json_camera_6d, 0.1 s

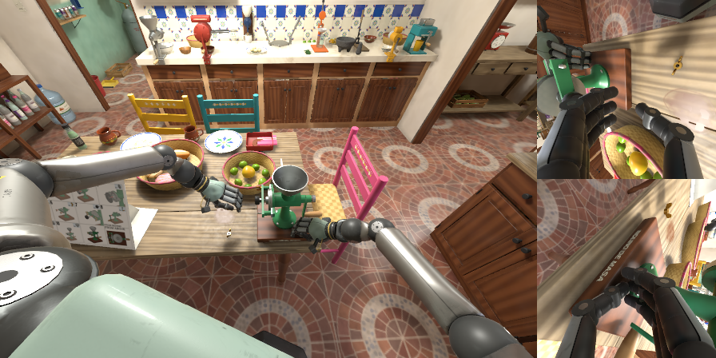R 112 206 816, -67 19 72, -58 -74 -34, 0, tips 0 -5 142, 23 2 146, 0 8 148, -23 2 146. L -131 102 792, 62 55 57, -78 36 51, 26, tips 0 22 145, 23 -21 146, 0 -22 147, -23 -21 146. Base. Camera 784, 0 -68 -73
{"right": {"position": [0.112, 0.206, 0.816], "rotation": [-0.473, 0.641, -0.604, -0.576, -0.744, -0.338], "gripper": 0.000, "thumb": [0.000, -0.005, 0.142], "index": [0.023, 0.002, 0.146], "middle": [0.000, 0.008, 0.148], "ring": [-0.023, 0.002, 0.146]}, "left": {"position": [-0.131, 0.102, 0.792], "rotation": [-0.074, 0.757, -0.650, -0.783, 0.359, 0.508], "gripper": 0.026, "thumb": [0.000, 0.022, 0.145], "index": [0.023, -0.021, 0.146], "middle": [0.000, -0.022, 0.147], "ring": [-0.023, -0.021, 0.146]}, "base": [0.000, 0.000, 0.000]}

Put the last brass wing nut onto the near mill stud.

{"right": {"position": [0.112, 0.211, 0.820], "rotation": [-0.471, 0.639, -0.608, -0.565, -0.748, -0.348], "gripper": 0.000, "thumb": [0.000, -0.008, 0.143], "index": [0.023, 0.002, 0.146], "middle": [0.000, 0.005, 0.147], "ring": [-0.023, 0.003, 0.146]}, "left": {"position": [-0.143, 0.133, 0.795], "rotation": [-0.115, 0.743, -0.659, -0.921, 0.169, 0.350], "gripper": 0.027, "thumb": [0.000, 0.023, 0.145], "index": [0.023, -0.021, 0.147], "middle": [0.000, -0.022, 0.147], "ring": [-0.023, -0.021, 0.147]}, "base": [0.000, 0.000, 0.000]}
